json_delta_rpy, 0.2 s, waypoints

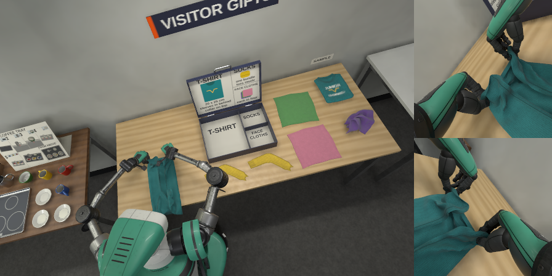R 654 -82 858, 5 3 -100, 88 46 6, 0, tips 16 37 125, 23 52 126, 6 52 127, -13 47 122, -28 49 109. L 652 65 859, 5 -3 -100, -87 49 -6, 1, tips 15 -36 125, 21 -52 126, 4 -53 127, -13 -47 122, -27 -49 109. Base. Camera -80 -421 2270, 48 4 -87, -21 -97 -16

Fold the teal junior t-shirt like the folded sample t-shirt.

{"right": {"position": {"x": -11.8, "y": 0.5, "z": 19.5}, "rotation": {"roll": 0.7, "pitch": -1.3, "yaw": -0.5}, "thumb": {"thumb_x": 3.4, "thumb_y": 33.9, "thumb_z": -16.6}, "index": {"index_x": -3.8, "index_y": -19.9, "index_z": -9.0}, "middle": {"middle_x": -0.4, "middle_y": -11.4, "middle_z": -6.2}, "ring": {"ring_x": 0.0, "ring_y": 0.2, "ring_z": 0.0}, "little": {"little_x": 0.2, "little_y": 0.7, "little_z": 0.0}}, "left": {"position": {"x": -12.3, "y": 0.9, "z": 18.5}, "rotation": {"roll": -1.1, "pitch": -1.1, "yaw": 0.5}, "grip": 0.00, "thumb": {"thumb_x": 4.0, "thumb_y": -34.8, "thumb_z": -16.5}, "index": {"index_x": -1.4, "index_y": 21.8, "index_z": -9.9}, "middle": {"middle_x": 1.1, "middle_y": 11.7, "middle_z": -6.0}, "ring": {"ring_x": 0.0, "ring_y": 0.1, "ring_z": 0.0}, "little": {"little_x": -0.2, "little_y": -0.5, "little_z": 0.5}}, "base": {"forward": 0.1, "left": 0.0, "turn_left": 0.0}}
